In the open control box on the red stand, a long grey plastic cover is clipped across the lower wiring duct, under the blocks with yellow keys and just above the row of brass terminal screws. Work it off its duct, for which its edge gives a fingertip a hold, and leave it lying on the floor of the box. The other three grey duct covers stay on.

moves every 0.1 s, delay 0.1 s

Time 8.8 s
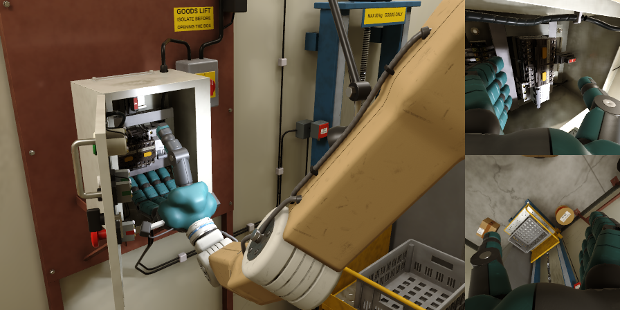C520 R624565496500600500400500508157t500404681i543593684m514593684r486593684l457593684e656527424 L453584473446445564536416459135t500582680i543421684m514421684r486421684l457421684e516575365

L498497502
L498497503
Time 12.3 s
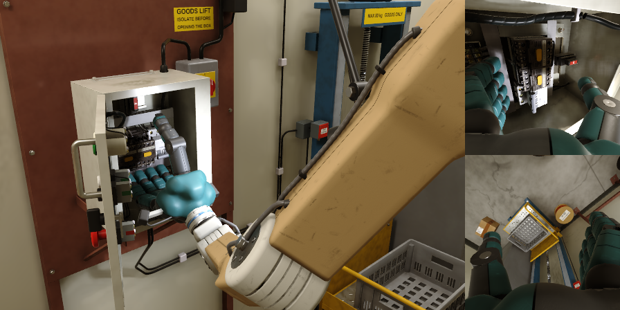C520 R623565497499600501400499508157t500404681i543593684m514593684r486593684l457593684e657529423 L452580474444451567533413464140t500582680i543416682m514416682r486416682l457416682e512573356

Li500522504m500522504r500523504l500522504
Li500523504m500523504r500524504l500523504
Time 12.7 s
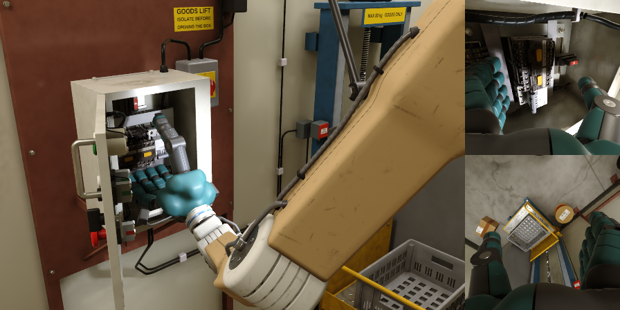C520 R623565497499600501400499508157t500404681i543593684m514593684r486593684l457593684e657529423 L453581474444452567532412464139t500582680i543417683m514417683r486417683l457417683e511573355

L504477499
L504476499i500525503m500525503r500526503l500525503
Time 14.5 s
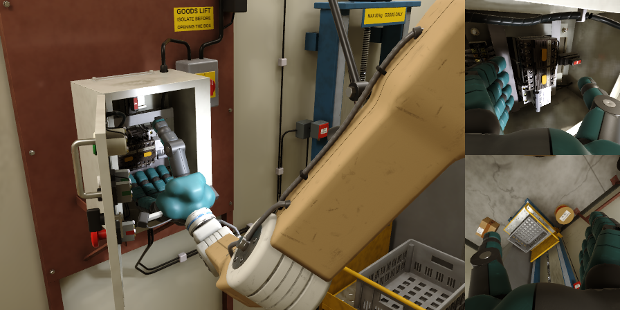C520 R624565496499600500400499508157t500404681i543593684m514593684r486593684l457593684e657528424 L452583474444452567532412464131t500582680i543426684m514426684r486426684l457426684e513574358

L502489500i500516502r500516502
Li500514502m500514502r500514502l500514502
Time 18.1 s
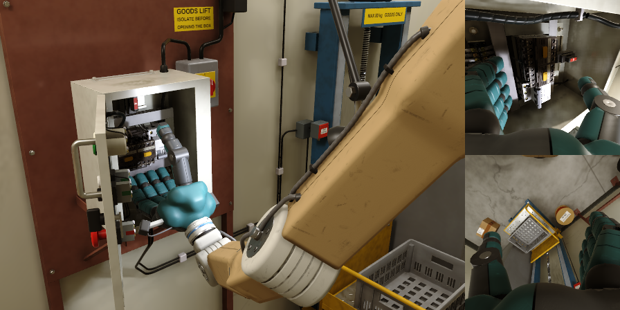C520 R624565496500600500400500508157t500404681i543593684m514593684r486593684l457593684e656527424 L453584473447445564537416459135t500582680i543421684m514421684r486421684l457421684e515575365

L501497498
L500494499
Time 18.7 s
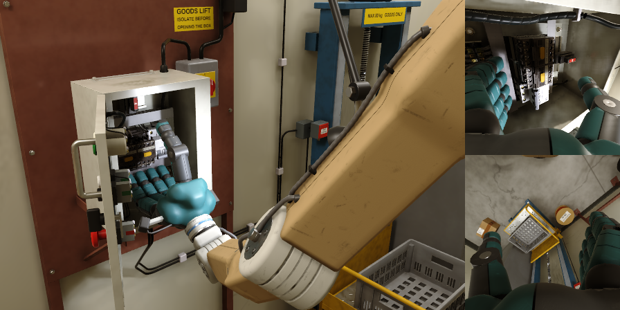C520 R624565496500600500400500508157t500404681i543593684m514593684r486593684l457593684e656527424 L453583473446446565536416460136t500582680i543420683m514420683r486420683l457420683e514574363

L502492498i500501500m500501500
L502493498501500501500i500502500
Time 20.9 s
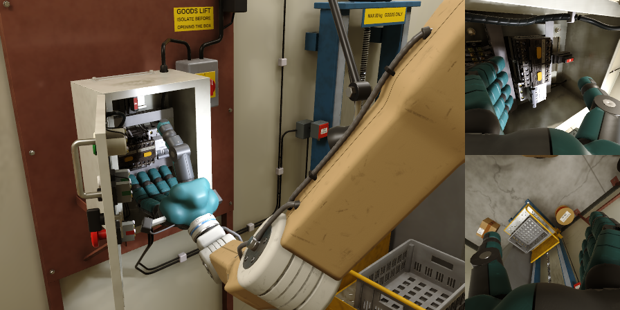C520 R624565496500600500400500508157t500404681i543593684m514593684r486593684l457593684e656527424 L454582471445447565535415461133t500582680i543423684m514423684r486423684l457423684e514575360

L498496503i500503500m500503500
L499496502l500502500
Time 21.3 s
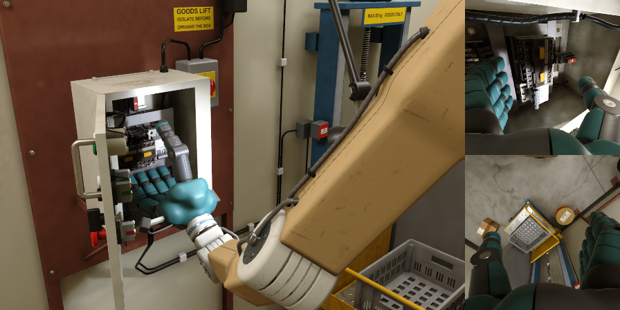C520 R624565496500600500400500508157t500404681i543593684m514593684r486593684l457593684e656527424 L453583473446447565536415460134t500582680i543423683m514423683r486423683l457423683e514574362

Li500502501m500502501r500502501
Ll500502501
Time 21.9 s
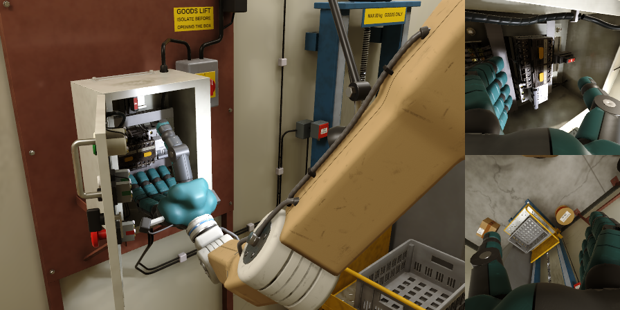C520 R624565496500600500400500508157t500404681i543593684m514593684r486593684l457593684e656527424 L454583472446446565536416460135t500582680i543421684m514421684r486421684l457421684e514575362

Lr500503500
hold
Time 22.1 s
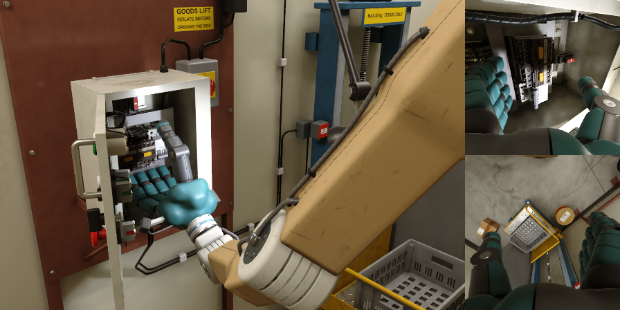C520 R624565496500600500400500508157t500404681i543593684m514593684r486593684l457593684e656527424 L454583472446446565536416460135t500582680i543422684m514422684r486422684l457422684e515575362

hold
L502495498r500502500
Li500503500m500503500
L502495497
hold
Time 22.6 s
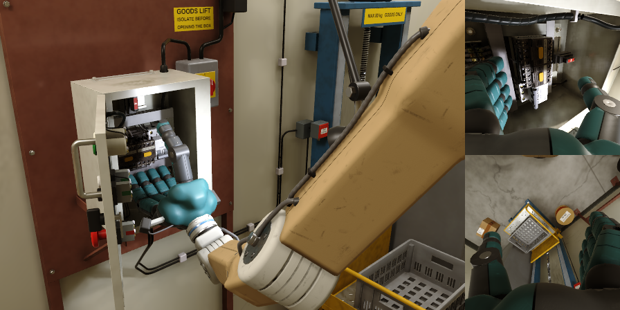C520 R624565496500600500400500508157t500404681i543593684m514593684r486593684l457593684e656527424 L454583472446446565536416460135t500582680i543421683m514421683r486421683l457421683e514575361

L502495498m500503501
Lr500502501l500501501
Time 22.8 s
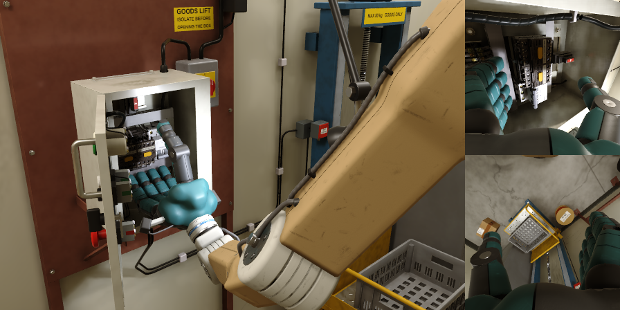C520 R624565496499600500400500508157t500404681i543593684m514593684r486593684l457593684e656527424 L454583472446446565536416460135t500582680i543422683m514422683r486422683l457422683e514575361

Li500502501m500502501
L500498500l500500501
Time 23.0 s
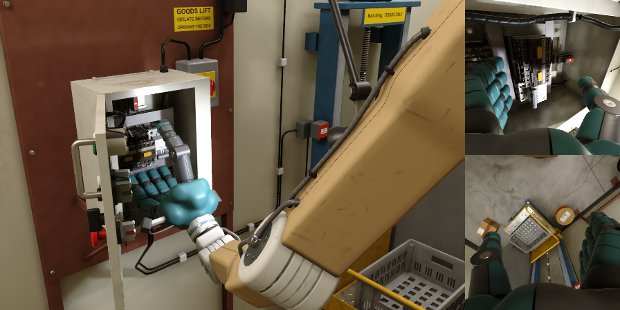C520 R624565495499600500400500508157t500404681i543593684m514593684r486593684l457593684e656527424 L454582472446446565536416460135t500582680i543422683m514422683r486422683l457422683e515575361

L500505500500500500500
L500510500498500498500
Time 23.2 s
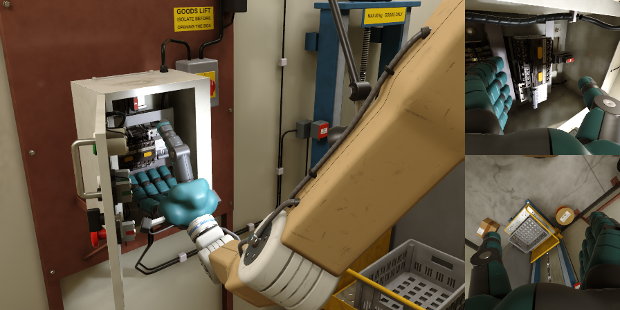C520 R624565496500600500400500508157t500404681i543593684m514593684r486593684l457593684e656527424 L454583472446446565536416460134t500582680i543422684m514422684r486422684l457422684e515575363

L498509501495500496500i500500499m500499500r500499500l500499500
L496502503493500494500i500499499
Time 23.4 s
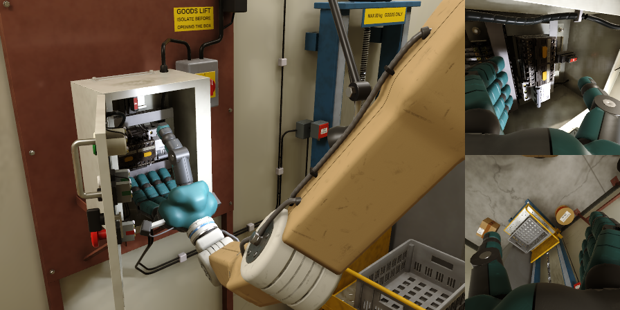C520 R624565496499600500400500508157t500404681i543593684m514593684r486593684l457593684e656527424 L453586473445449566534414462134t500582680i543423684m514423684r486423684l457423684e515575362

L495499503492499493500
L498499501493500495500
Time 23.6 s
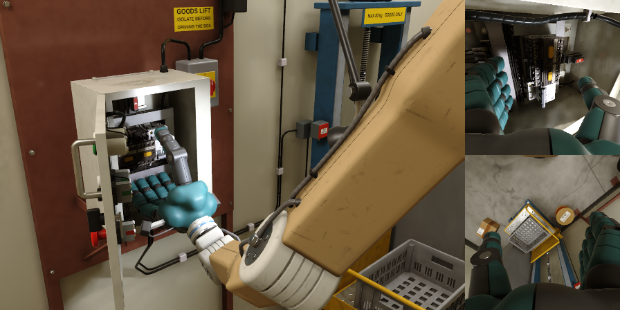C520 R624565496499600500400500508157t500404681i543593684m514593684r486593684l457593684e656527424 L452587474442455568530411467134t500582680i543422684m514422684r486422684l457422684e513574359

L501498500
L502498499499500499500i500499500
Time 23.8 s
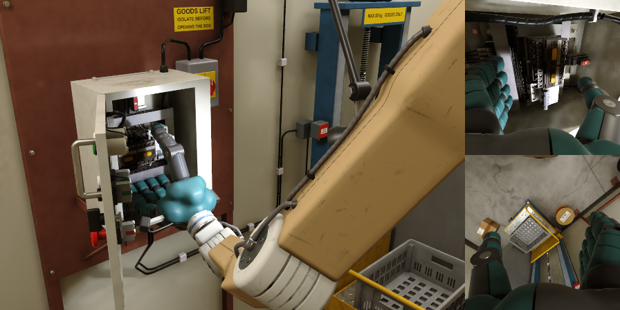C520 R624565495500600500400500508157t500404681i543593684m514593684r486593684l457593684e656527424 L452587474441461570527408471134t500582680i543422684m514422684r486422684l457422684e512574357

hold
hold
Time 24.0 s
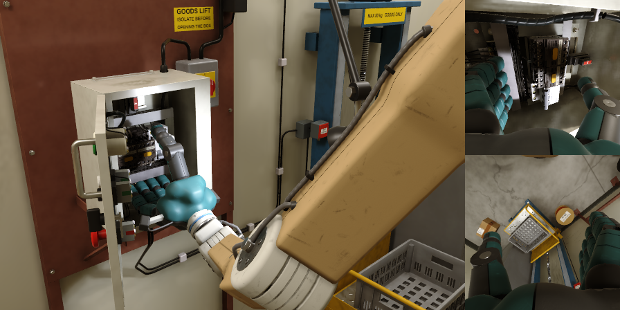C520 R624565496500600500400500508157t500404681i543593684m514593684r486593684l457593684e656527424 L452587475441461570527408472135t500582680i543422684m514422684r486422684l457422684e512574357

L499497500498500498500t500504501i500496500m500496500r500496500l500496500
L498496501496500497500t500509501i500490500m500490500r500490500l500490500
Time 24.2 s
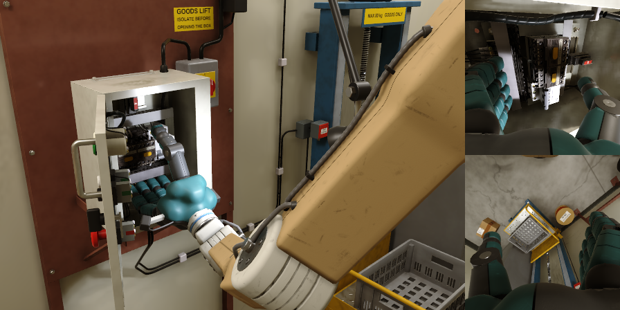C520 R624565496499600500400500508157t500404681i543593684m514593684r486593684l457593684e656527424 L452587475440462570526408472135t500582680i543421684m514421684r486421684l457421684e512574356

L498494502497500497500t500511501i500493501m500493501r500493501l500493501
L498493502i500495501m500495501r500495501l500495501
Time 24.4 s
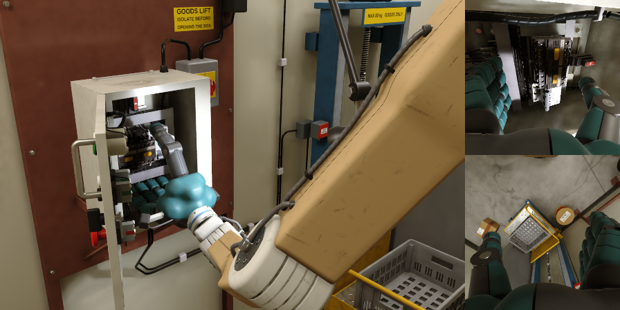C520 R624565496500600500400500508157t500404681i543593684m514593684r486593684l457593684e656527424 L451587475439466572524406475147t500588681i543415684m514415684r486415684l457415684e511573355

L499493501501500501500t500505500i500493500m500493500r500493500l500493500
L502495499503500503500t500504499i500494499m500494499r500494499l500494499
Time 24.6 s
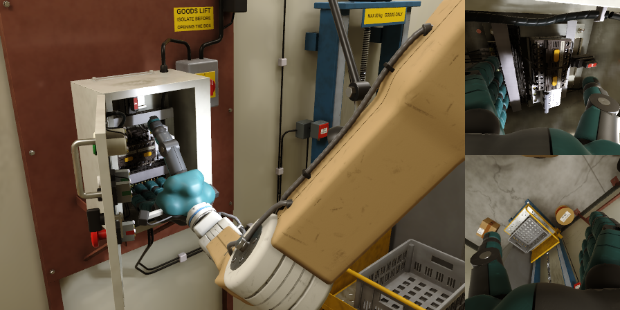C520 R624565495500600500400500508157t500404681i543593684m514593684r486593684l457593684e656527424 L450586476439466572523406475155t500593681i543412685m514412685r486412685l457412685e510572355

L503495498504500504500
L503494498504501504500
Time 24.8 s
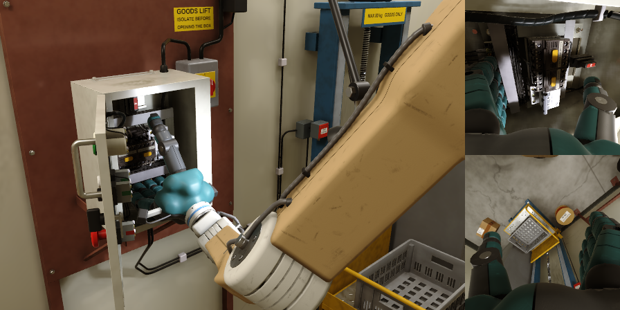C520 R624565496499600500400500508157t500404681i543593684m514593684r486593684l457593684e656527424 L450585476440463571525407473156t500595681i543408684m514408684r486408684l457408684e511573357

L502492498
L501491499
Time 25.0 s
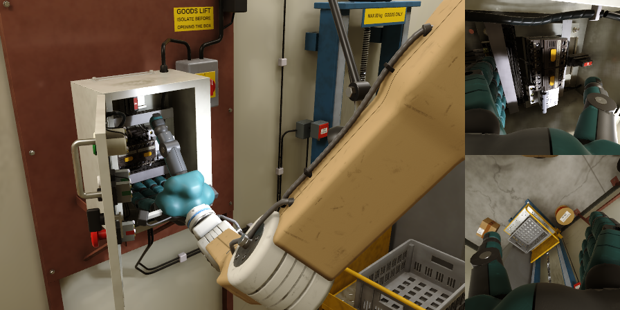C520 R624565496499600500400500508157t500404681i543593684m514593684r486593684l457593684e656527424 L451585476441460570527408471156t500596680i543406683m514406683r486406683l457406683e511573357

L500491500500500500500
L499492501499500499500
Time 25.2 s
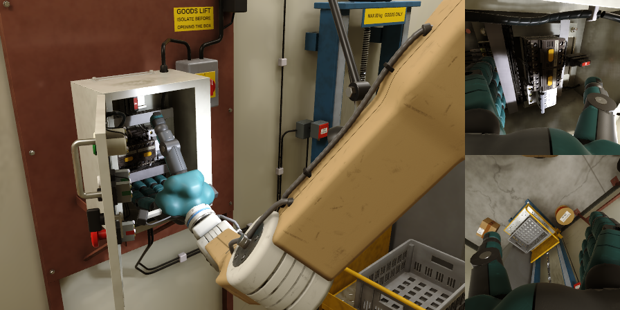C520 R624565496500600500400500508157t500404681i543593684m514593684r486593684l457593684e656527424 L451584476441461571527408471156t500596680i543406683m514406683r486406683l457406683e511573356

L499491501498499498500
L499491501498500499500
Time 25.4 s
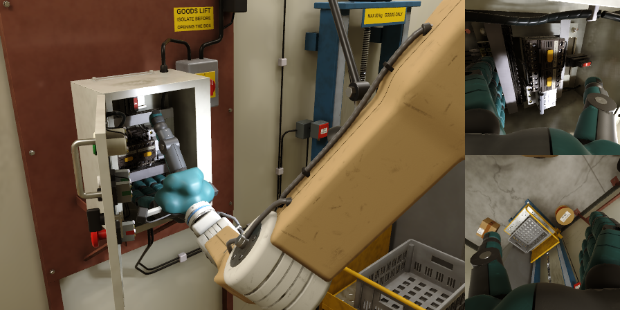C520 R624565496500600500400500508157t500404681i543593684m514593684r486593684l457593684e656527424 L450583476440463571525407473156t500596680i543406683m514406683r486406683l457406683e510572355

L499491501499500499500r500502501l500502501
L499491501499500499500i500502501m500502501
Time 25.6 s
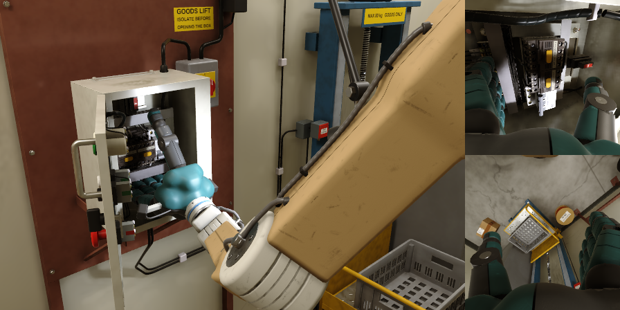C520 R624565496500600499400500508157t500404681i543593684m514593684r486593684l457593684e656527424 L450583477439466572523406475156t500596680i543405683m514405683r486405683l457405683e508571354

R502498497 L499490501499500499500i500503501m500503501r500503501l500503501
L499490501499500499500r500504501
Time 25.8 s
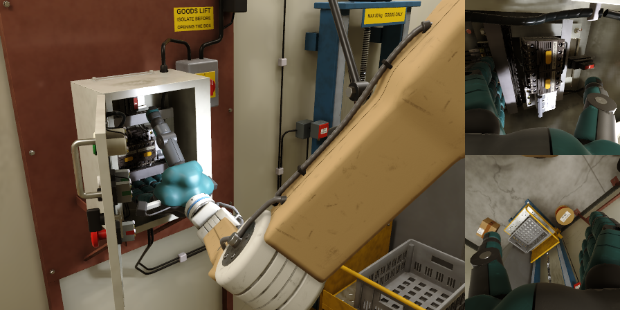C520 R624565496500600499400500508157t500404681i543593684m514593684r486593684l457593684e656527424 L450582477439469573521405477156t500596680i543404683m514404683r486404683l457404683e507570353

L499490501499500499500i500504502m500504502r500505502l500505502
L499493501498500499500i500503501m500503501r500502501
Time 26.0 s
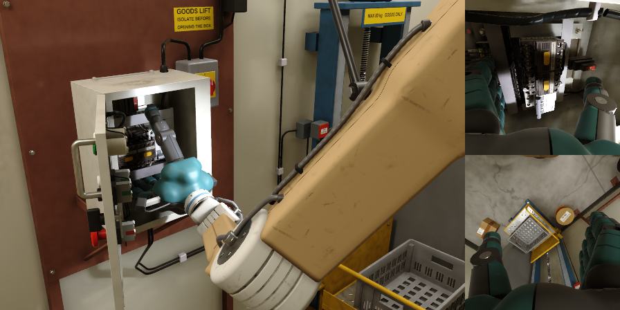C520 R624565495500600500400500508157t500404681i543593684m514593684r486593684l457593684e656527424 L449581478438471573520404479156t500596680i543406683m514406683r486406683l457406683e506569352

L499494501498500499500i500503501m500503501
L499495501498500499500
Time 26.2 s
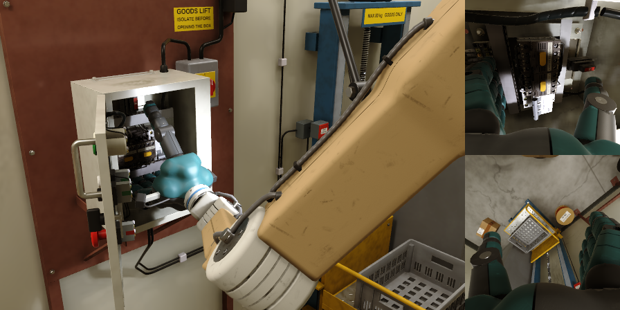C520 R624565495499600500400500508157t500404681i543593684m514593684r486593684l457593684e656527424 L449580478438474574518404481156t500596680i543407684m514407684r486407684l457407684e505568352

L499495500r500499500
Li500501500m500501500
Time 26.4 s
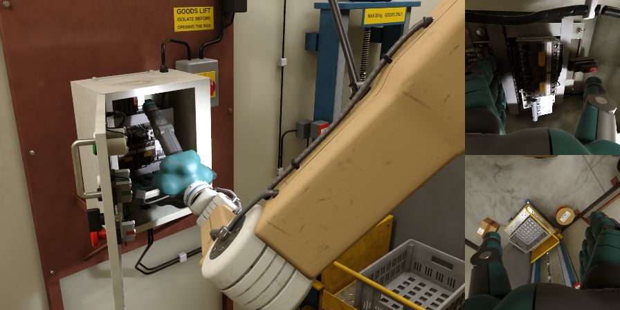C520 R624565496500600500400500508157t500404681i543593684m514593684r486593684l457593684e656527424 L449580479437476574517403483156t500596680i543408684m514408684r486408684l457408684e504568351

hold
Ll500501500
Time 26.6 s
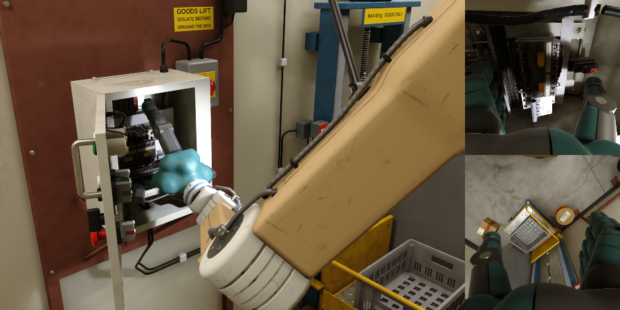C520 R624565496500600500400500508157t500404681i543593684m514593684r486593684l457593684e656527424 L449580479437476574517403483156t500596680i543408684m514408684r486408684l457408684e504568351

Li500501500m500501500
hold
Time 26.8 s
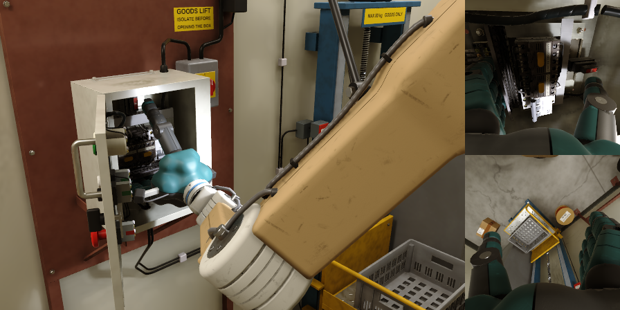C520 R624565496500600500400500508157t500404681i543593684m514593684r486593684l457593684e656527424 L449580479437476574517403483156t500596680i543407684m514407684r486407684l457407684e504568351

hold
L502499498i500501501m500501501r500499500l500501501
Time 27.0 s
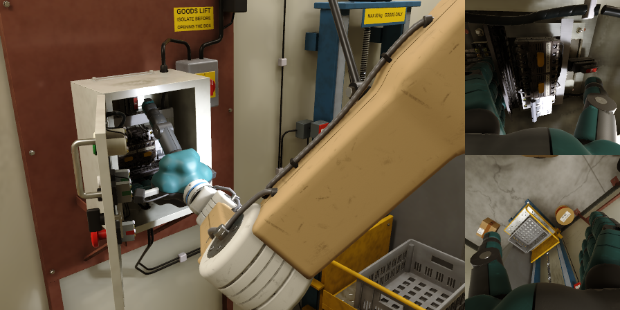C520 R624565496500600500400500508157t500404681i543593684m514593684r486593684l457593684e656527424 L449579479437476574517403483156t500596680i543407683m514407683r486407683l457407683e504568351

L504502496502500502500
L506504496503500502500
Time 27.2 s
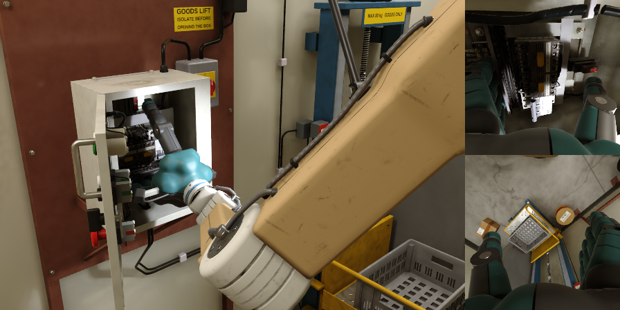C520 R624565496500600500400500508157t500404681i543593684m514593684r486593684l457593684e656527424 L449580478437476574517403483156t500596680i543407684m514407684r486407684l457407684e505568351

L508505496503500502500i500500499m500499500l500499500
L511504494502500502500
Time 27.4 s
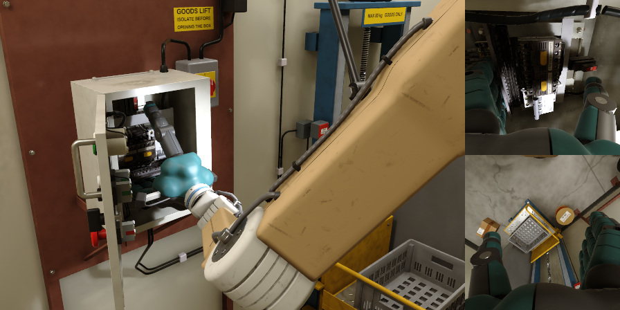C520 R624565496500600500400500508157t500404681i543593684m514593684r486593684l457593684e656527424 L450581478438473573519404480156t500596680i543407684m514407684r486407684l457407684e507570352

L514502492502499502500
L515499488501497501500
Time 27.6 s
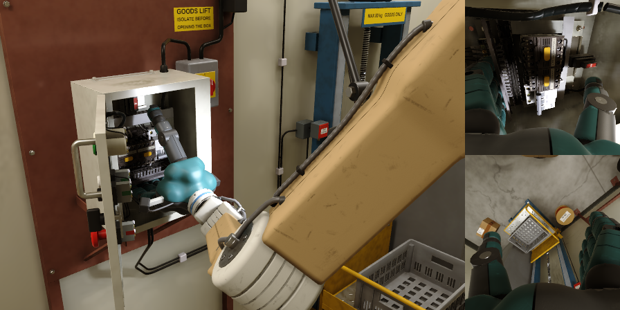C520 R624565496500600499400500508157t500404681i543593684m514593684r486593684l457593684e656527424 L452583477438471573520404479156t500596680i543407684m514407684r486407684l457407684e509572351

L516497485501497501500
L515496484501497500500
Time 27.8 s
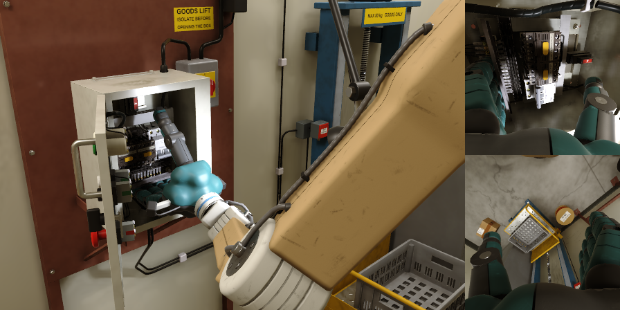C520 R624565496500600499400500508157t500404681i543593684m514593684r486593684l457593684e656527424 L455583474436471571521404479156t500596680i543407684m514407684r486407684l457407684e511573348

L514496486500496500500
L512496488
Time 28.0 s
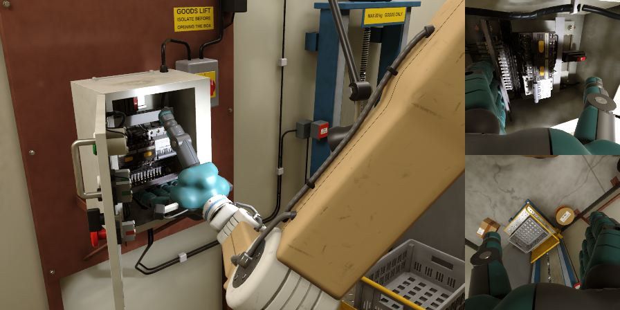C520 R624565495500600499400500508157t500404681i543593684m514593684r486593684l457593684e656527424 L459583471435470570521404480156t500596680i543407684m514407684r486407684l457407684e512574346

L509497491500498500500
L505497494
